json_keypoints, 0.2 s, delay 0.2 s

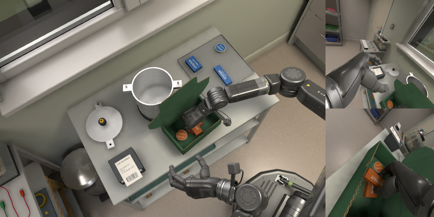R 615 -14 41, 19 -7 -98, 35 94 0, 21, tips 15 22 125, 15 71 125, 6 45 65, -10 42 57, -22 41 53. L 488 215 411, 73 -39 -56, -49 -87 -4, 72, tips 15 -2 124, 24 -88 125, 6 -91 125, -10 -40 67, -21 -39 59. Base. Camera 366 349 1294, 30 -26 -92, -81 -58 -10
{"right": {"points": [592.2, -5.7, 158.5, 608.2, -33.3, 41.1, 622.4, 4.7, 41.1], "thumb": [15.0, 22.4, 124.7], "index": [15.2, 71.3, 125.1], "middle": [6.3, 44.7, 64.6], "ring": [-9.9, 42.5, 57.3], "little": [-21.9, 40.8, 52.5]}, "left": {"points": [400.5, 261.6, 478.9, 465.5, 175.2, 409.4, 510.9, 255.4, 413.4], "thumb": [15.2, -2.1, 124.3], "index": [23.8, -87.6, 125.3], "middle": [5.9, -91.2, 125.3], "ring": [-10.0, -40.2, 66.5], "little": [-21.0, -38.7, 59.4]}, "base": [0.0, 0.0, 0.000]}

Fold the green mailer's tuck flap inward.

{"right": {"points": [591.1, -5.6, 188.4, 605.2, -37.7, 71.0, 623.0, 8.9, 71.0], "thumb": [14.9, 15.3, 124.7], "index": [15.2, 77.4, 125.1], "middle": [6.3, 44.1, 71.5], "ring": [-9.9, 39.7, 61.5], "little": [-20.9, 39.2, 56.7]}, "left": {"points": [427.5, 239.1, 474.0, 490.7, 161.7, 399.0, 531.3, 217.6, 407.9], "thumb": [15.2, -13.6, 124.4], "index": [23.8, -76.1, 125.4], "middle": [5.9, -79.1, 125.3], "ring": [-10.1, -40.5, 66.1], "little": [-20.7, -38.7, 59.4]}, "base": [0.1, 0.3, 0.000]}
